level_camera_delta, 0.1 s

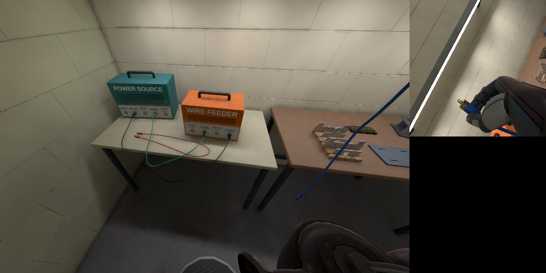R 410 -77 264, -62 -17 77, 73 24 64, 10, tips 14 28 104, 18 51 106, 6 51 105, -8 36 47, -18 35 43. Base. Head -24 43. Camera 1512, 0 68 73, 100 0 0

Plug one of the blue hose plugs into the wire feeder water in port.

R499500500500500500490t504523490i499485494m499492496r500500500l500500500 B511505501 E500501
